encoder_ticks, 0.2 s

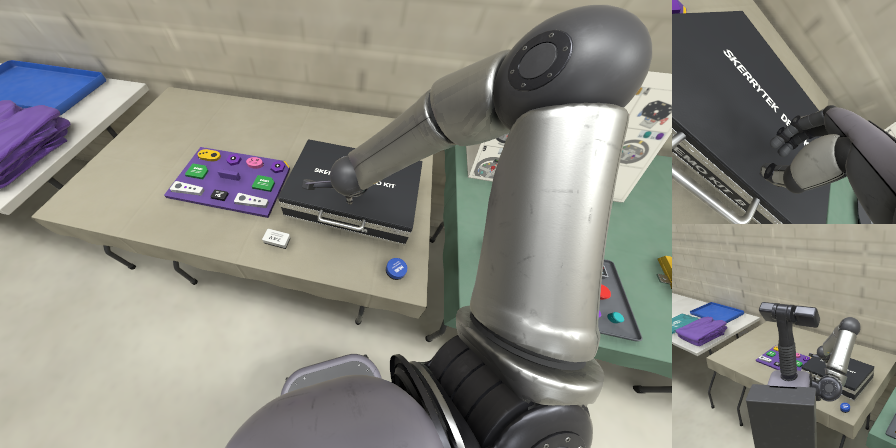R joints 137 19 20 116 72 44 -56, 508 -159 153, 0 0 -100, 86 -52 0, 18, tips 12 24 105, 20 54 105, 5 55 105, -8 34 55. Torso joints 743. Base. Head -14 57. Camera 118 -19 662, 52 -13 -84, -25 -97 0
3608,2262,2273,3366,2864,2548,1412,18,12,24,105,20,54,105,5,55,105,-8,34,55,743,0,0,2048,1885,2699

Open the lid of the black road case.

3588,2206,2303,3429,2756,2634,1582,18,12,24,104,20,54,105,5,55,105,-8,34,56,743,0,0,2048,1885,2699
